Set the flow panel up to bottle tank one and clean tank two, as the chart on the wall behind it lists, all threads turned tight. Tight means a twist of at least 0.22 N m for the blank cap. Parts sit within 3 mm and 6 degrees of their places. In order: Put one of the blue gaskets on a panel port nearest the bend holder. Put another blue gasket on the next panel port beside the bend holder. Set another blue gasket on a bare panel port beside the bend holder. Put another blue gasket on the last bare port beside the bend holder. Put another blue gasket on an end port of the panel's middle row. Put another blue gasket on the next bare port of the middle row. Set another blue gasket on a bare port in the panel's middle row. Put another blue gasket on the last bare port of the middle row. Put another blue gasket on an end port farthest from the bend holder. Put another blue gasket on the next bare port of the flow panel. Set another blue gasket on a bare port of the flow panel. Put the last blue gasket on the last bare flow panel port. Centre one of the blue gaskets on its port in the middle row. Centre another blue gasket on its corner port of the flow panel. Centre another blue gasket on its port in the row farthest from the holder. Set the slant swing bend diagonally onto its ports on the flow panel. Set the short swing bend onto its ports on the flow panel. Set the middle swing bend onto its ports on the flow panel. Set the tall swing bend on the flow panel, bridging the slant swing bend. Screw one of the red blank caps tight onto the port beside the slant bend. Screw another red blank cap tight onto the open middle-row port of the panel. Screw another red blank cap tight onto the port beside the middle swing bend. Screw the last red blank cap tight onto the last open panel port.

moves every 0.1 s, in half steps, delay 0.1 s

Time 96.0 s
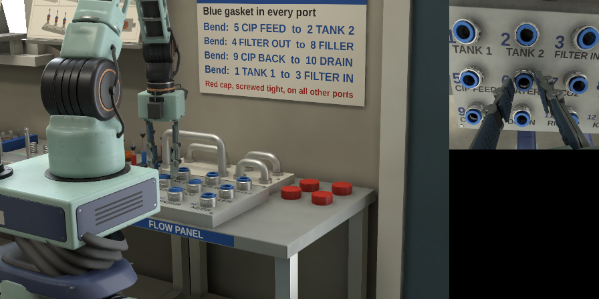C514 R464613675500600500596500473036e457476618

hold
hold
hold
hold
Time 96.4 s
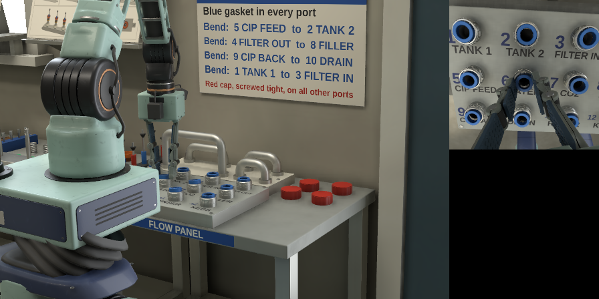C514 R464613675500600500596500473027e457476618

R501500502
hold
hold
R500500500500500500509
hold
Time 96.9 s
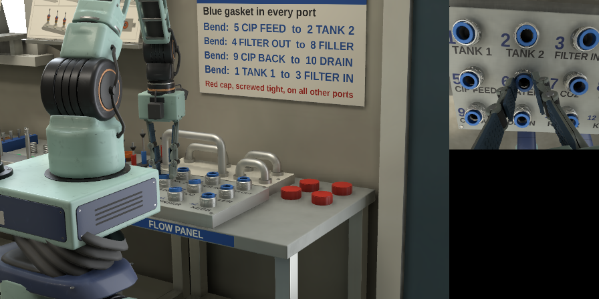C514 R464613675500600500596500473027e457476618

hold
hold
R500496500
R499488498
R499480498
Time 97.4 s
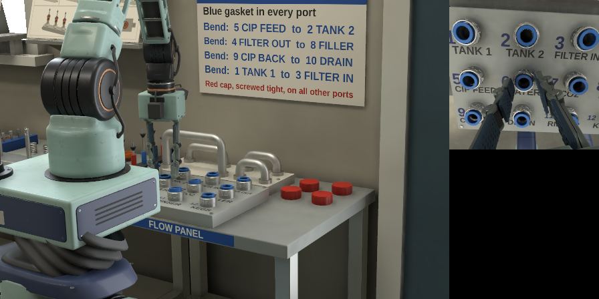C514 R464612675500600500596500473036e457476618

R501476498500500500503
R500480500
R500490500
hold
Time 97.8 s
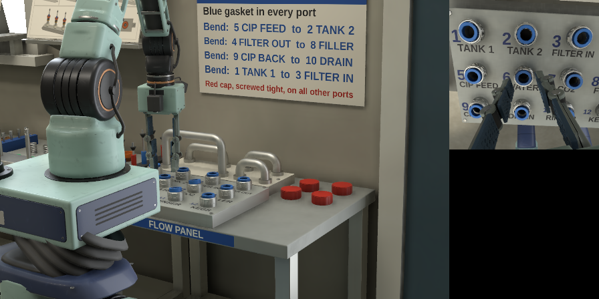C514 R464608675500600500596500473039e456474615

hold
hold
hold
R507492496
R518482488
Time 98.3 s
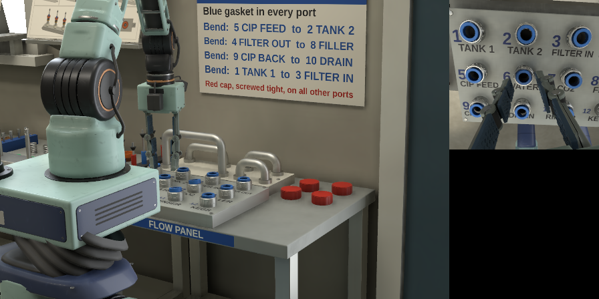C514 R464607675500600500596500473039e456473615

R538480473
R558486460
R570498454
R566510455
